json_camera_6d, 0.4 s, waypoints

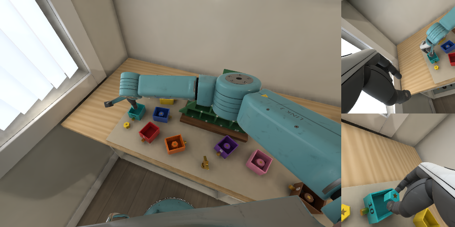R -162 -44 610, 0 58 81, -31 -77 55, 10, tips 15 29 124, 16 65 125, 7 44 65. L -317 -28 194, 0 59 81, -6 81 -59, 18, tips 15 -24 124, 15 -70 126, 6 -43 74. Base. Camera 1314, 0 -59 -81
{"right": {"position": [-0.162, -0.044, 0.610], "rotation": [-0.951, 0.248, -0.184, -0.309, -0.773, 0.554], "gripper": 0.010, "thumb": [0.015, 0.029, 0.124], "index": [0.016, 0.065, 0.125], "middle": [0.007, 0.044, 0.065]}, "left": {"position": [-0.317, -0.028, 0.194], "rotation": [0.998, 0.044, -0.038, -0.058, 0.809, -0.586], "gripper": 0.018, "thumb": [0.015, -0.024, 0.124], "index": [0.015, -0.070, 0.126], "middle": [0.006, -0.043, 0.074]}, "base": [0.000, 0.000, 0.000]}

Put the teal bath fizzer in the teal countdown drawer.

{"right": {"position": [-0.161, -0.036, 0.619], "rotation": [-0.961, 0.221, -0.165, -0.276, -0.782, 0.559], "gripper": 0.000, "thumb": [0.015, 0.037, 0.122], "index": [0.016, 0.056, 0.123], "middle": [0.007, 0.045, 0.063]}, "left": {"position": [-0.317, -0.028, 0.195], "rotation": [0.998, 0.044, -0.038, -0.058, 0.808, -0.586], "gripper": 0.018, "thumb": [0.015, -0.024, 0.124], "index": [0.015, -0.070, 0.126], "middle": [0.006, -0.043, 0.074]}, "base": [0.000, 0.000, 0.000]}
